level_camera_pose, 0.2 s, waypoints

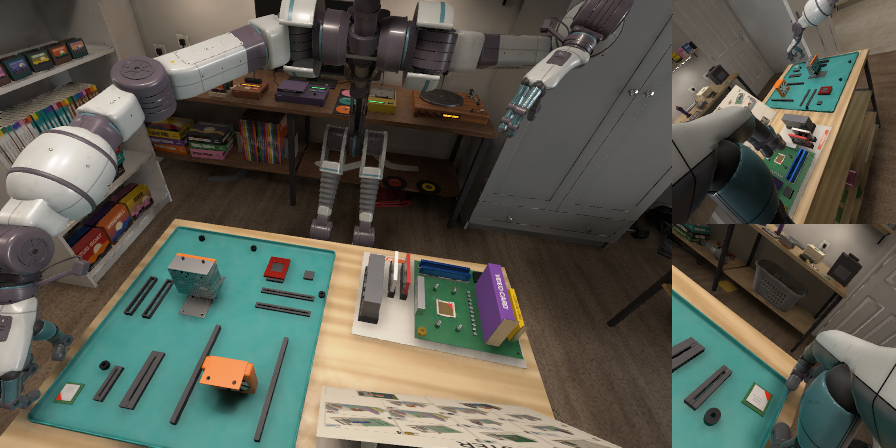R -506 648 249, 0 100 -1, -2 -1 -100, 30, tips 24 25 135, 23 95 144, 8 55 92. L 485 309 759, 0 100 0, 75 0 66, 119, tips 21 12 152, 34 -127 155, 9 -129 155. Base. Camera 694, 4 67 74, 100 -7 0
R374662312500600499498499400030t500500500i500500500m500500500 L621577440500600500575500566119t500500500i500500500m500500500 B500500500

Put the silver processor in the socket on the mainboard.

R374662312500600499498499400027t500502499i501498492m500500501 L621577440499600500575501566119t501500500i500498500m500499500
